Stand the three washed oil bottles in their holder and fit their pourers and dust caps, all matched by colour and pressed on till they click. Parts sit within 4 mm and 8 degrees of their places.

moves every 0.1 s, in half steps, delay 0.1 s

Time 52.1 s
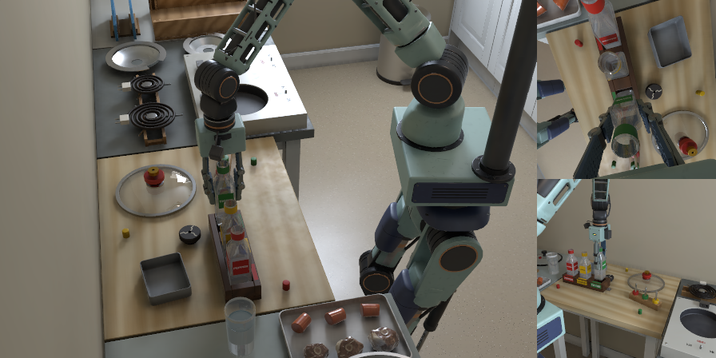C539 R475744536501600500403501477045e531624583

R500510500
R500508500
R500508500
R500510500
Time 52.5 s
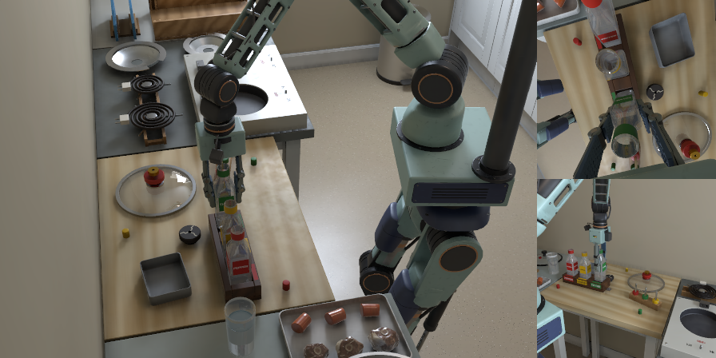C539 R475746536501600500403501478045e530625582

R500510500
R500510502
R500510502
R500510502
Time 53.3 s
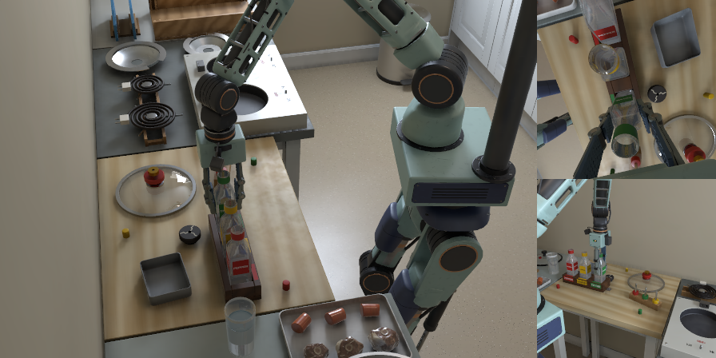C539 R475751536501600500403501477045e527627582

R500510502
R500510502
R500510502
R500508502
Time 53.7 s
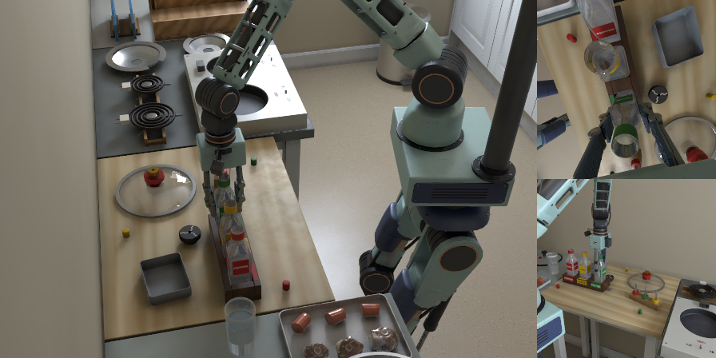C539 R475753536501600500403501477045e526628582

R500498500
hold
hold
hold
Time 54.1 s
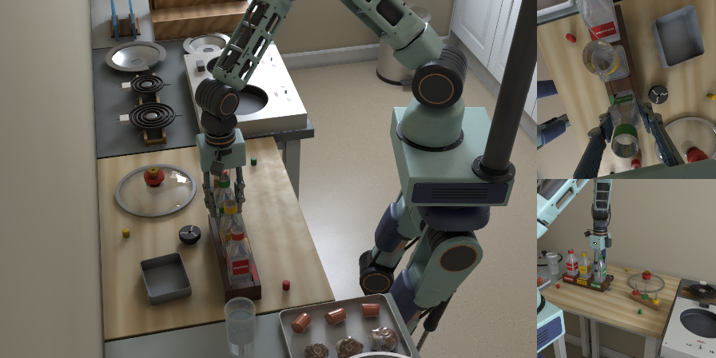C539 R475753536501600500403501477045e527628582

hold
hold
R500500502500500500524
hold
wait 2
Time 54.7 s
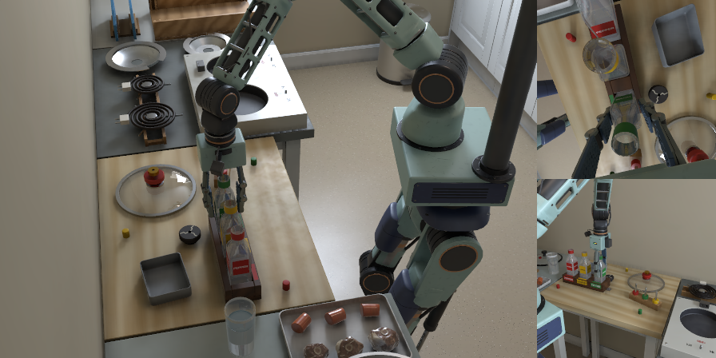C539 R475753536501600500403501477066e527628582

hold
hold
R500498500
R500488500
R500474500
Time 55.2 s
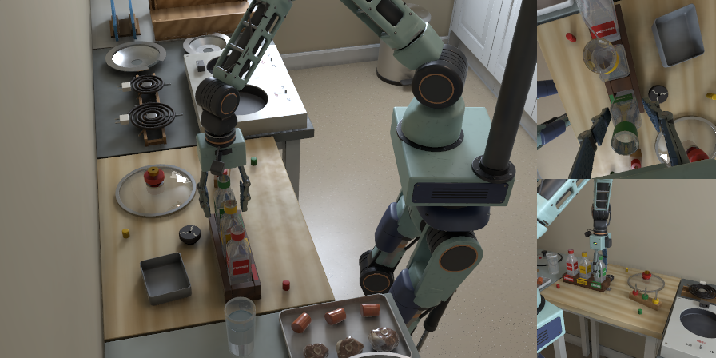C539 R475753536501600500403501477070e527628582

R500442502500504500500
R499416508500506500500
R500410526500506500500
R498420549500508500500
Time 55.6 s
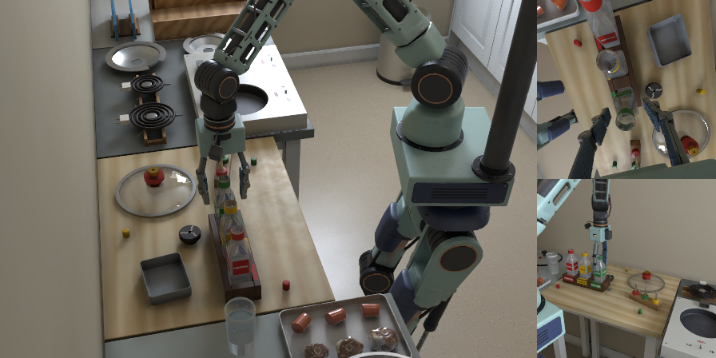C539 R475739538500600500402500480070e536620583

R496448574500508500500
R494476590500506500500
R495500596500506498500
R494512598502508498500
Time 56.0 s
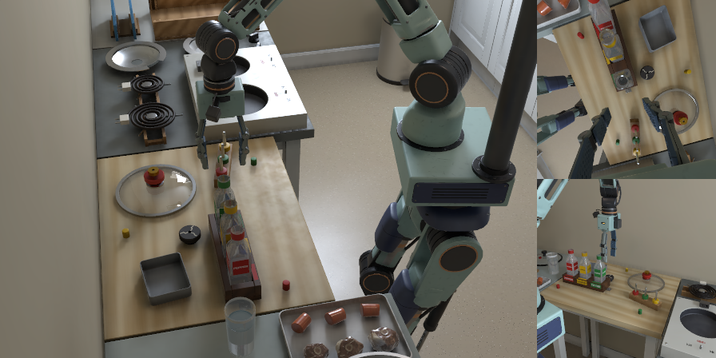C539 R475729555500600499401500486070e544616590

R494518598502508500500e511510543
R494520600500508502500e511512545
R494518600500508500500
R493516596502506500500
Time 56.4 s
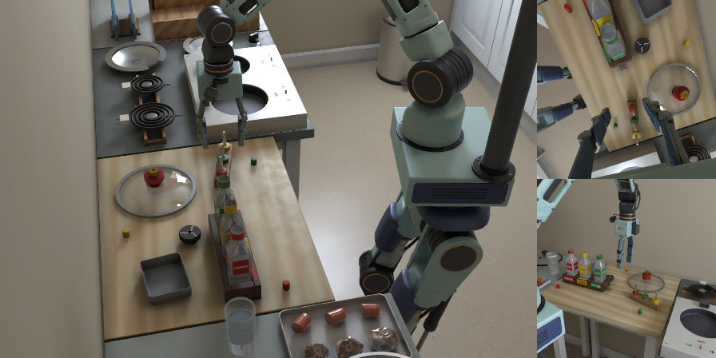C539 R474733577500600499400500492070e546619599

R495518594502506502500
R496520600500508502500
R495526596500508500500
R494536590502508500500
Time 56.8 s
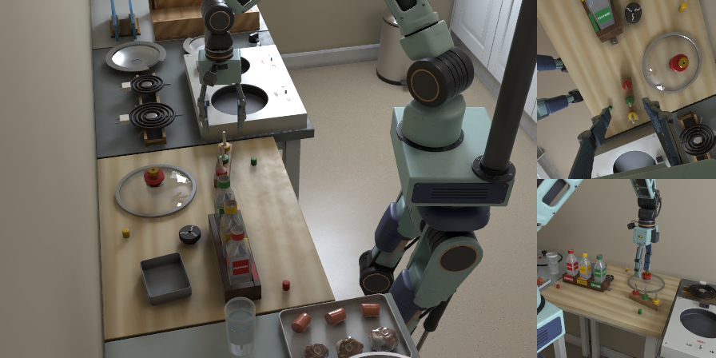C539 R473737598500600499400500497070e547623608

R494542566502506502500
R497542545500506502500
R500532522
R499516506502502500500
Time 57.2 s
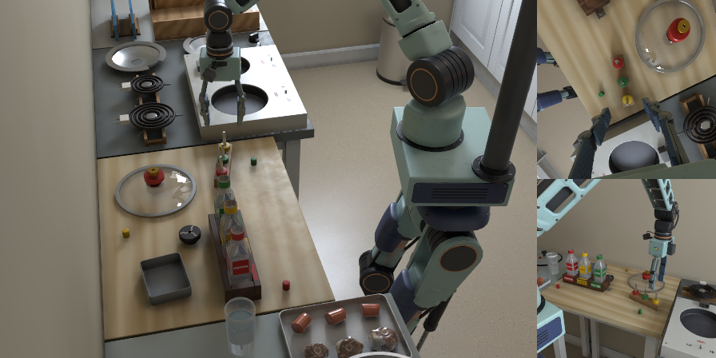C539 R472746611500600499400500502070e545628613

R500504498
hold
hold
R500512500500500500466
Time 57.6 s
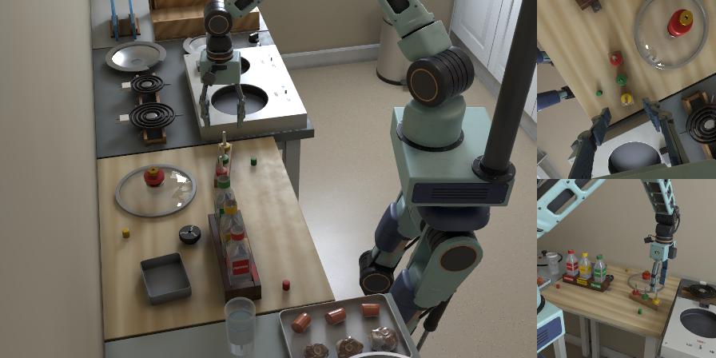C539 R472747611500600500400500502070e545628613

R502524498
R502536498
R500540498
R500542498
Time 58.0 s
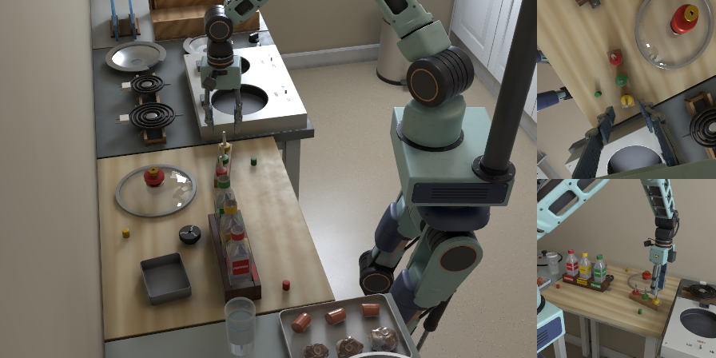C539 R472753611500600500400500502039e542631614

R500540500
R500528502500500502500e494516511
R500514500
hold
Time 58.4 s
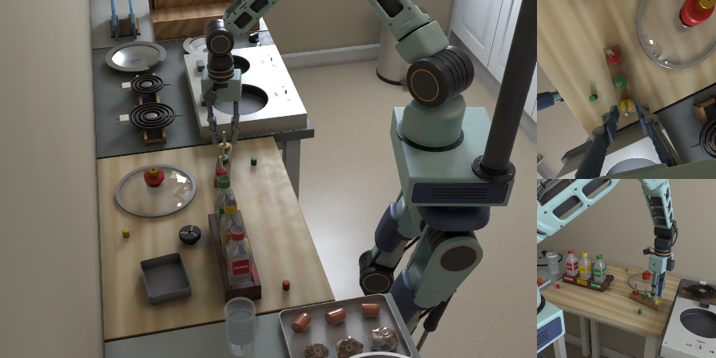C539 R472761611500600500400500502036e540634616

hold
R500500500
hold
R500500500500500500464
hold
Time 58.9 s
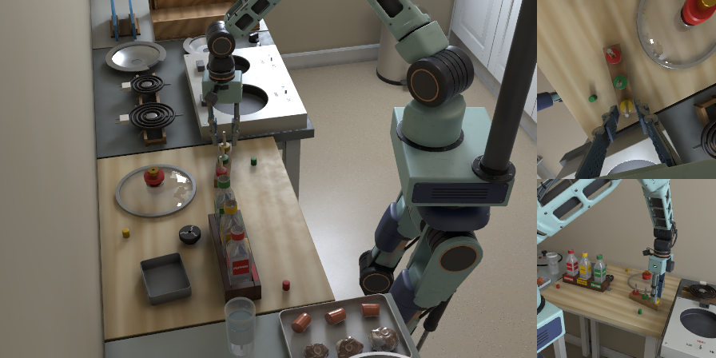C539 R472761611500600500400500502036e540634615

hold
hold
hold
hold
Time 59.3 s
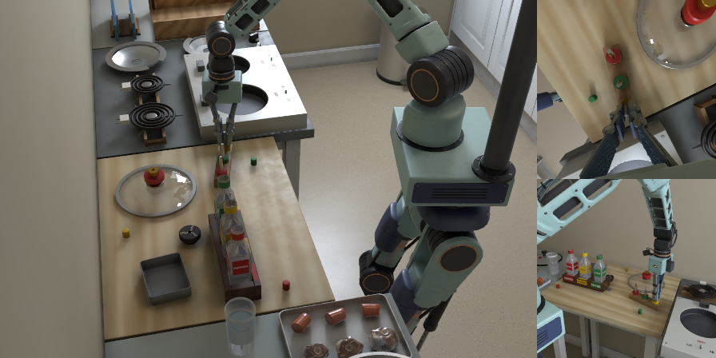C539 R472761611500600500400500502008e540634615

R500496500
R500472500
R500440500
R502412498
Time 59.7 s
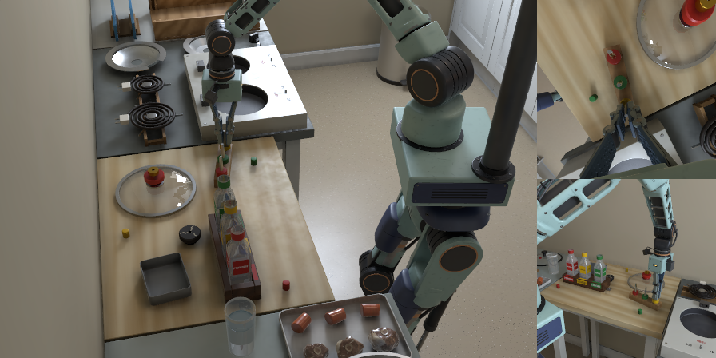C539 R472757611499600500400499502007e543631614

R502400489
R504398473
R505404453
R507424428
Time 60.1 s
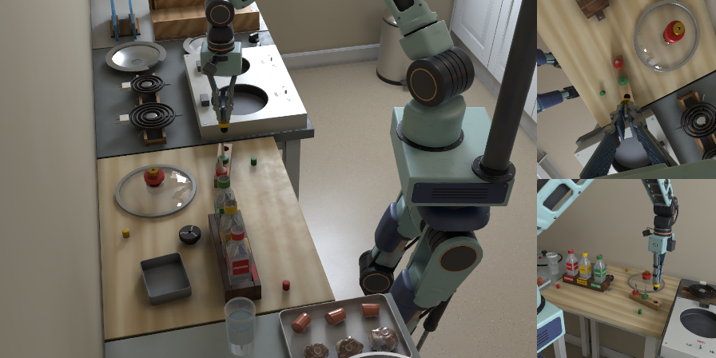C539 R473735607499600500400499502007e551620607

R507442408
R508462399
R509474393e498482464
R509478391498500498500e495488466
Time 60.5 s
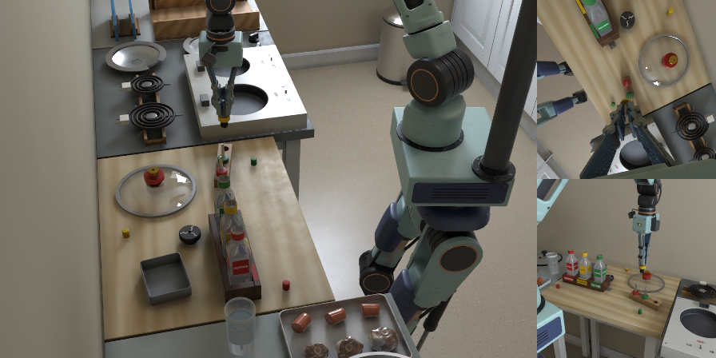C539 R474723587499600501400499502007e553614597

R509478393
R508478389
R509478391
R509478393
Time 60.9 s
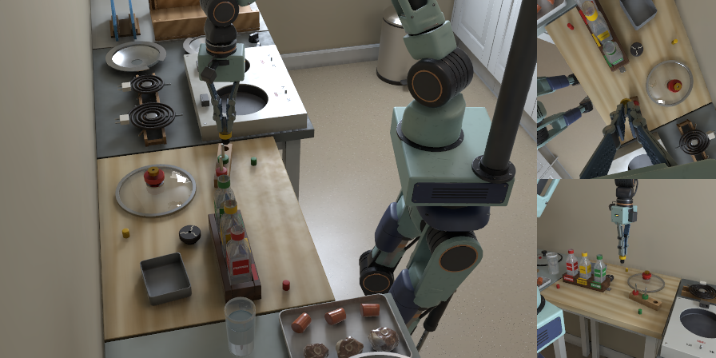C539 R476718563500600500400500502007e551611588

R509478393
R509478393
R509478391
R508484389500498498500
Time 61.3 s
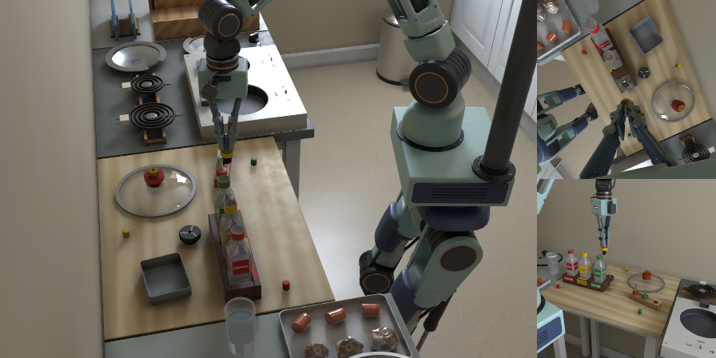C539 R478713539499600500400499502007e548611579

R507494394e464516467
R505512418
R504526447
R502524473
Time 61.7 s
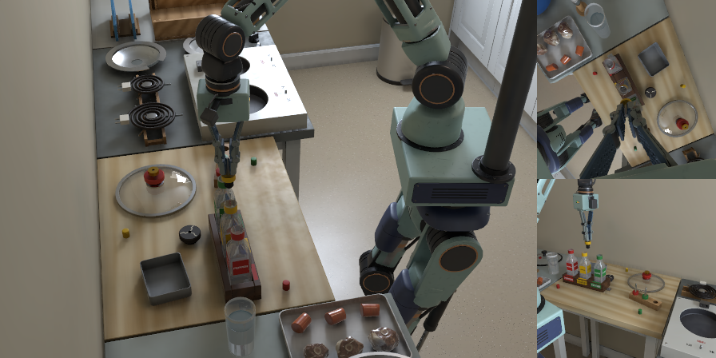C539 R479714518500600501400500502007e541614572

R501514492
hold
R500502502
hold
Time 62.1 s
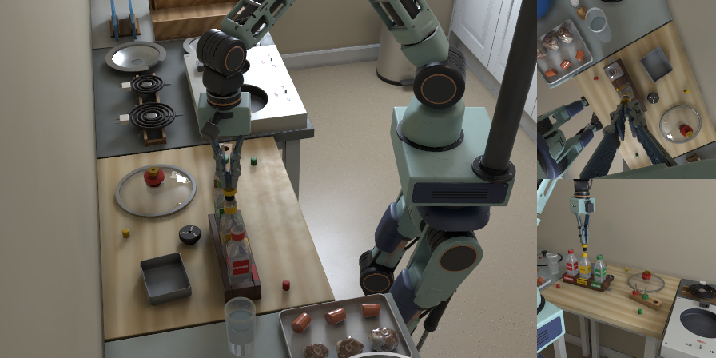C539 R479717516500600500400500502007e540615572

hold
R500502500
R502502498
R502504498
R500508498
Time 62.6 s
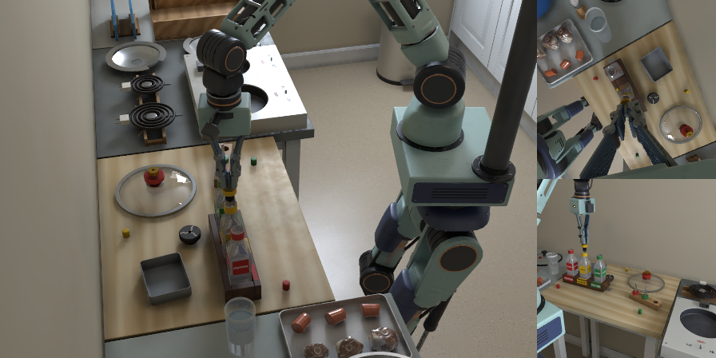C539 R479717516500600500400500502007e540615571

R500510500
R500512500
R500510500
R500510500
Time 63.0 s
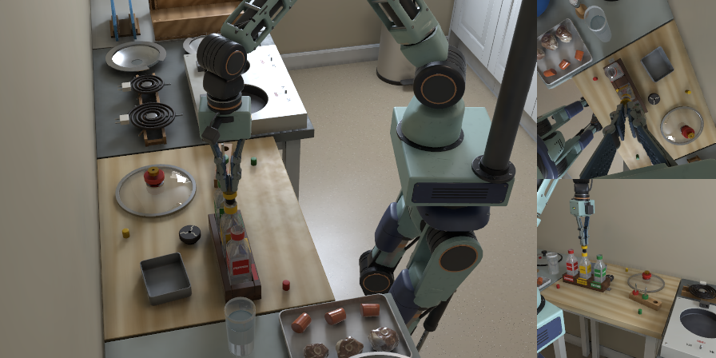C539 R479719516500600500400500502007e539616571

R500510500
R500512500
R500512500
R500510500
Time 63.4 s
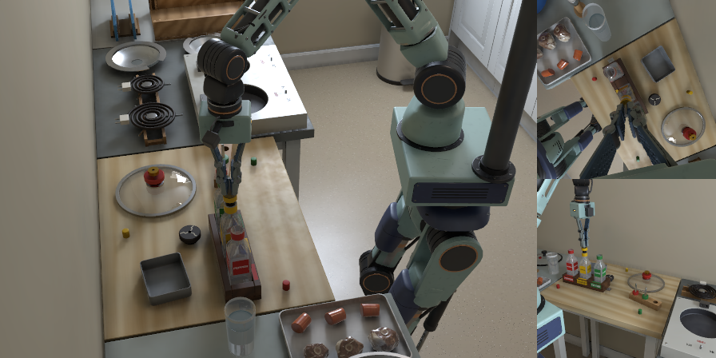C539 R479722516500600500400500502007e538616571

R500510500
R500510500
R500512500
R500512500500502500500
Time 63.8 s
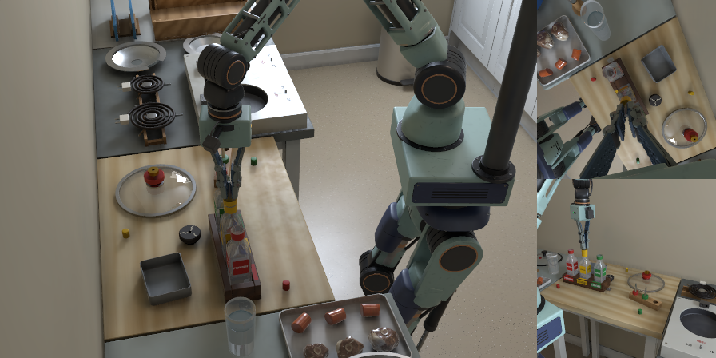C539 R479724516500600500400500501007e537617571

R500516502
R498520502
R498522502
R498528502
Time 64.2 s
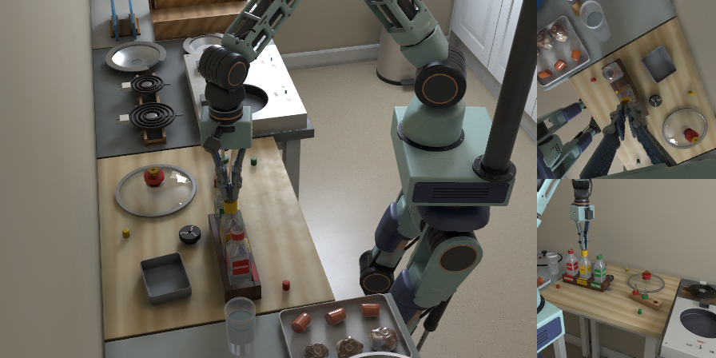C539 R479724516500600500400500502007e537617571

R498532502
R496502499500500500500
R498502500
hold
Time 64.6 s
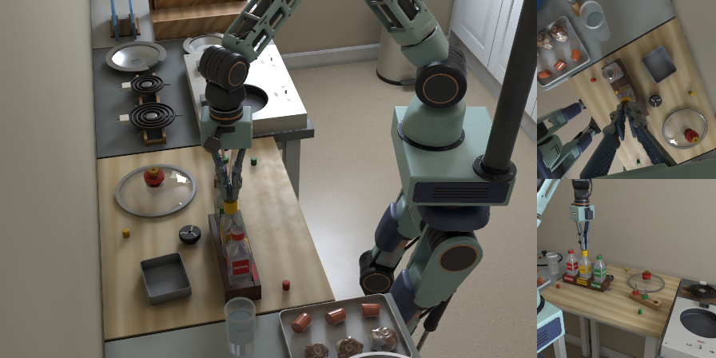C539 R479724515499600500400499502008e537617571

hold
R498502500
hold
R500502502500500498528
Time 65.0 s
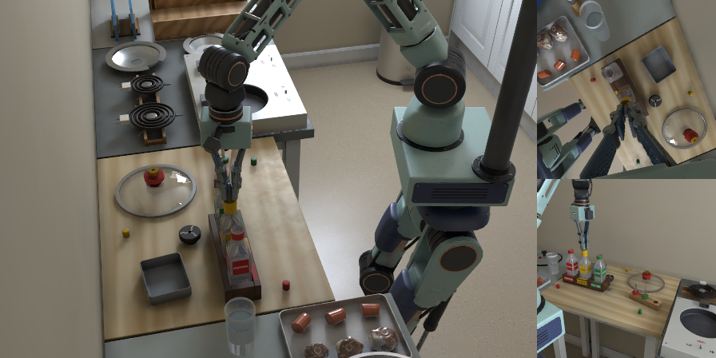C539 R479724516499600500400499502008e537617571

hold
hold
hold
hold
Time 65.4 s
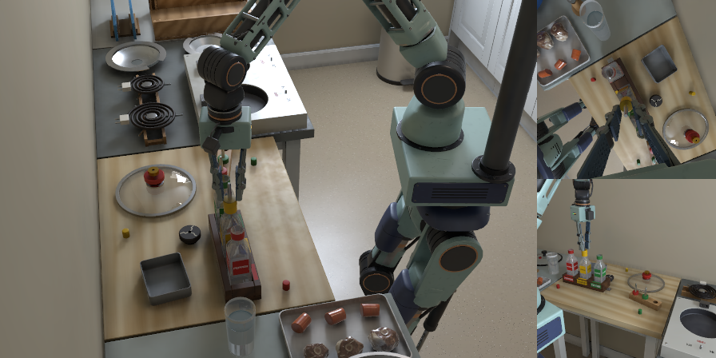C539 R479725516500600500400500502036e537617571

hold
R500498500
R500490500
R500476502
R502444512
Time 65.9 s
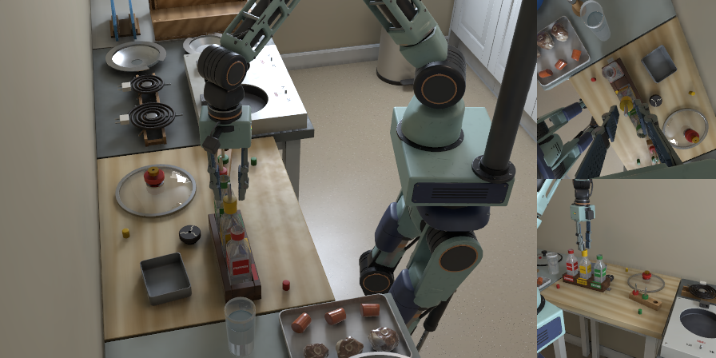C539 R479723516500600500400500502036e538616571

R506418527
R511434557
R516474587502500500500
R518514600
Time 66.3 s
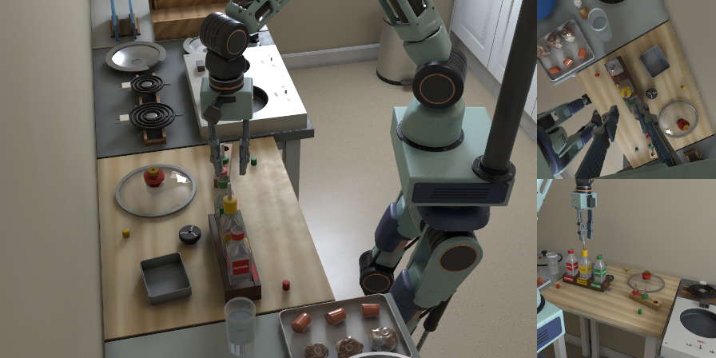C539 R481710525500600500400500502036e549609575

R520538600
R516548599
R510550600e512500537
R502550599
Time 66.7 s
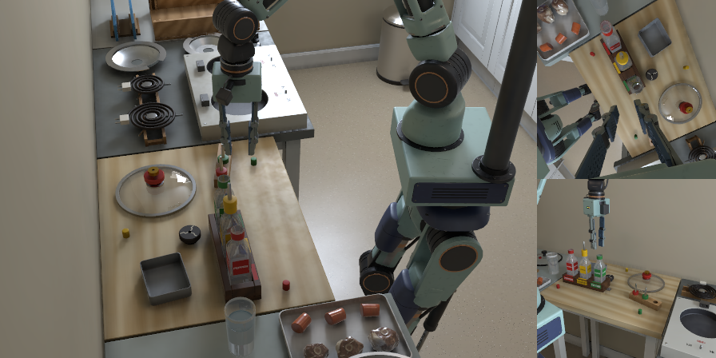C539 R485717547500600500400500502036e556607582

R494550598
R485550596
R477550595
R469548594
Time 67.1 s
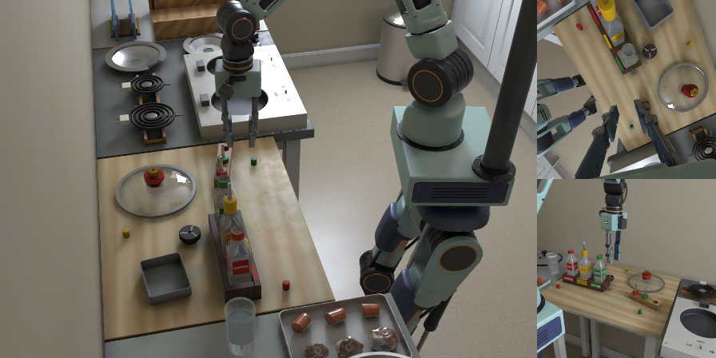C539 R483728568501600500400501502036e553612592

R464548591
R462550591
R462550589
R469546574
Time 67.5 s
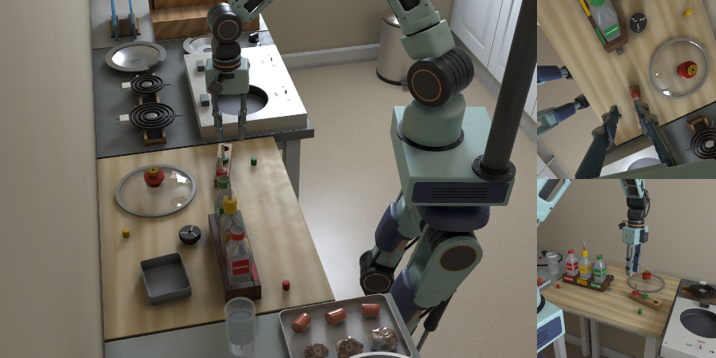C539 R476740588501600500400501502036e545621603

R478540552e481534531
R488526528e489522520
R496514511
R498504500
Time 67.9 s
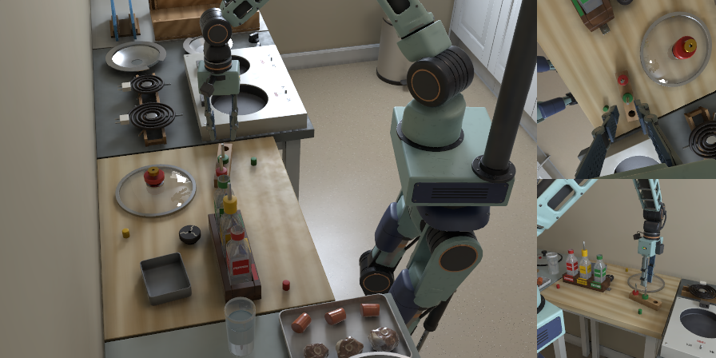C539 R472747598501600500400501502036e542626608

hold
hold
hold
R500510498
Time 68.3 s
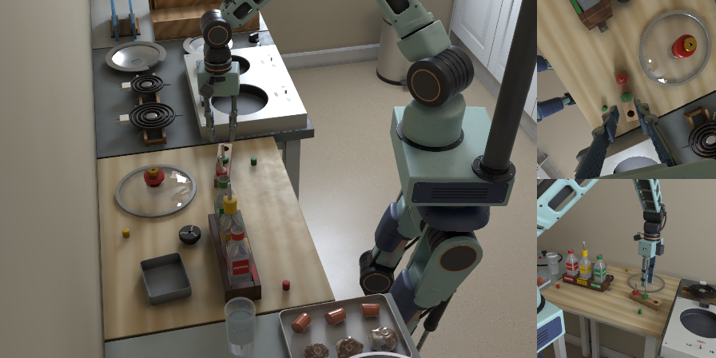C539 R472747598501600500400501502036e542626607

R499524496
R500536498500502500500
R500540500
R500542500
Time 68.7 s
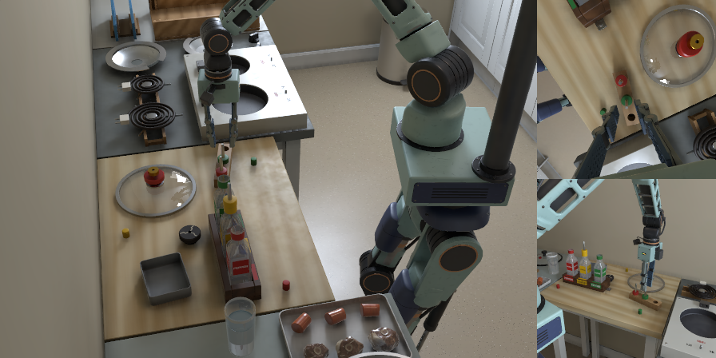C539 R472754598501600500400501502036e539629608

R500542500
R500528500
R500514500
hold
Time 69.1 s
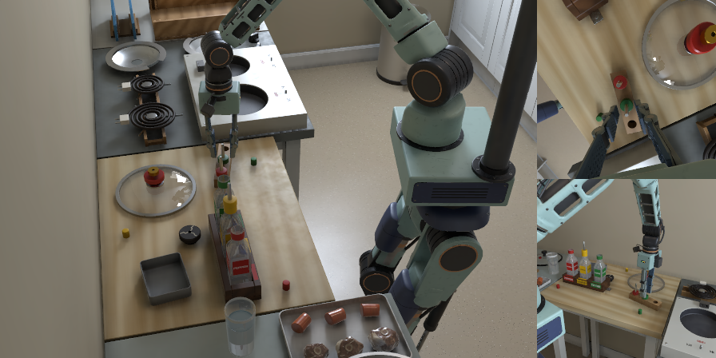C539 R472761598501600500400501502036e536632609

hold
hold
R500500500500500500464
hold
hold
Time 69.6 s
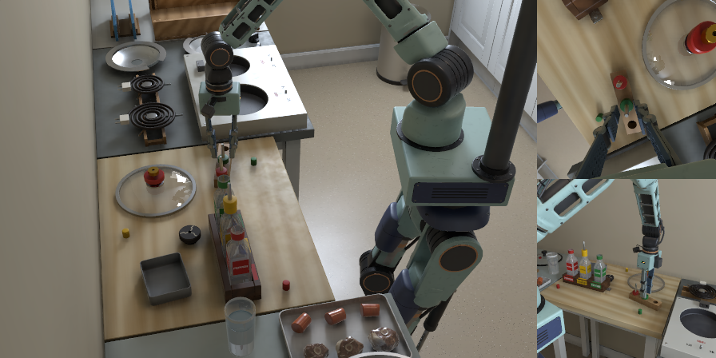C539 R472761598501600500400501502022e536632609

hold
hold
hold
R500484500
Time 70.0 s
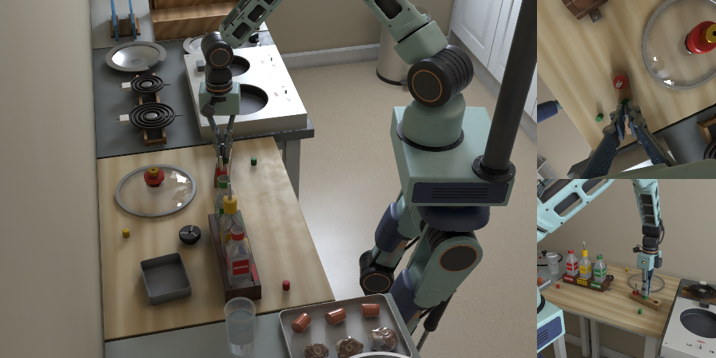C539 R472761598501600500400501502008e536632609

R500456500
R501430496
R502414489
R502408477
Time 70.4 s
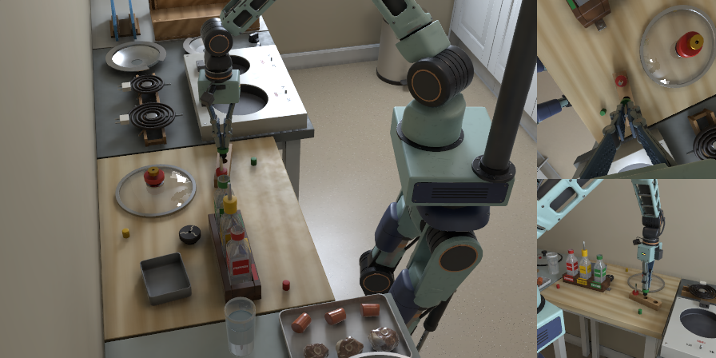C539 R472747597500600501400500503008e542625606

R502410461500498500500
R504424447
R505436432e519472469
R507448420
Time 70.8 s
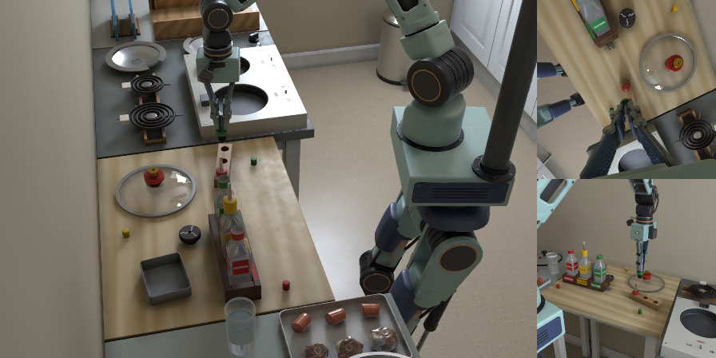C539 R472730586500600501400500502008e548617599

R508458412
R506464410
R506466410
R506464410
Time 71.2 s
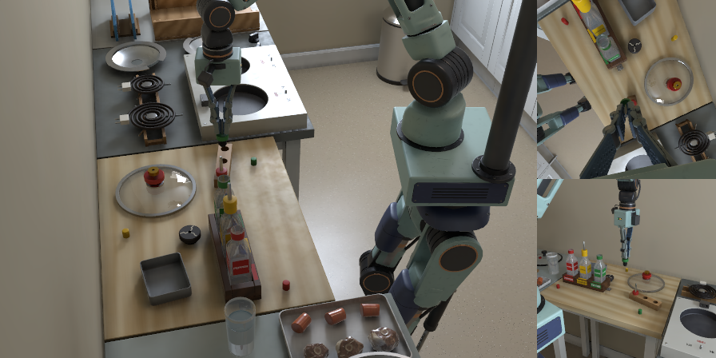C539 R474721566500600501400500502008e549613590

R508464410
R507468408
R507474406
R504488414
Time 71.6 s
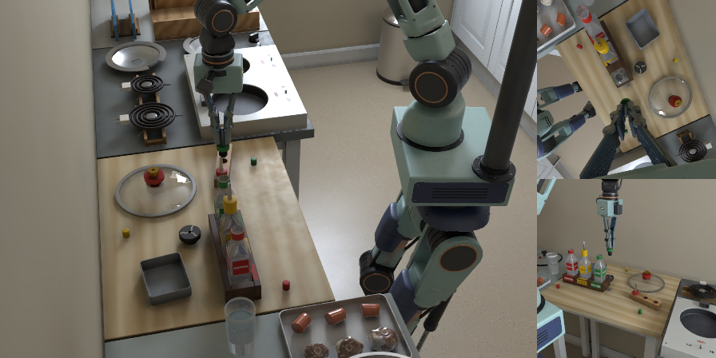C539 R475714546500600501400500502008e548611581

R506510434
R504520459
R501516484
R500508498498500500500e491506509
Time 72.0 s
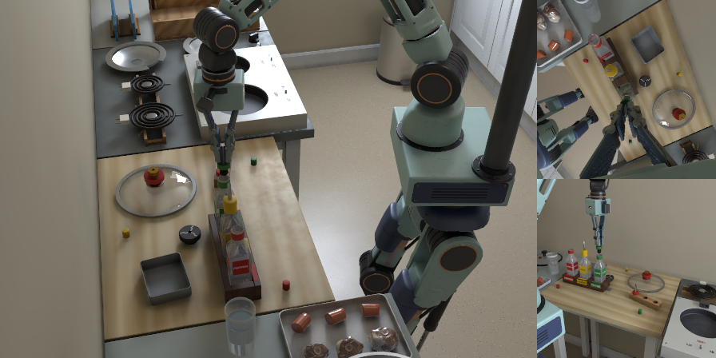C539 R476716536500600501400500502008e545612578

Re496504511
hold
hold
R500500500
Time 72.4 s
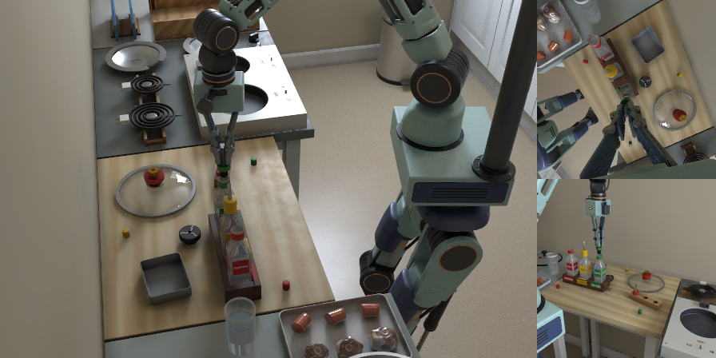C539 R476717536500600500400500502008e544613579

R498502502
R497504505
R496508503
R498510500
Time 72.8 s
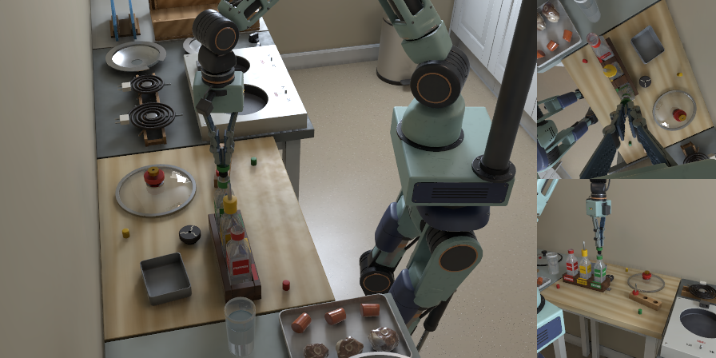C539 R475718536500600500400500502008e544613580

R500510500
R502510500
R502510500
R500510500
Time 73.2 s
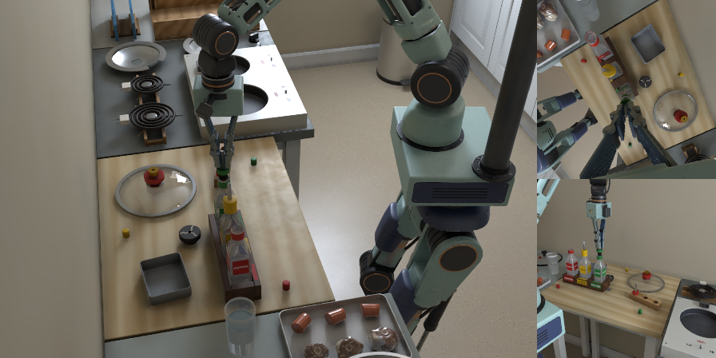C539 R475720536500600500400500502008e543614580

R498510500
R500512500
R500512500
R500510500
